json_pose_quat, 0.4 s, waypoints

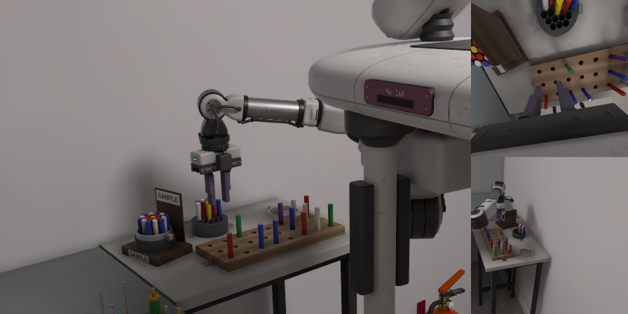R 693 193 135, 0 0 -100, 19 -98 0, 28. Camera -629 677 576, 90 -36 -24, -39 -92 -6
{"arm": {"position": [0.693, 0.193, 0.135], "rotation": [0.000, -0.995, -0.096, -0.001], "gripper": 0.028}}

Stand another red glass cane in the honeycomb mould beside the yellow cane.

{"arm": {"position": [0.610, 0.206, 0.104], "rotation": [0.000, -0.995, -0.096, 0.002]}}
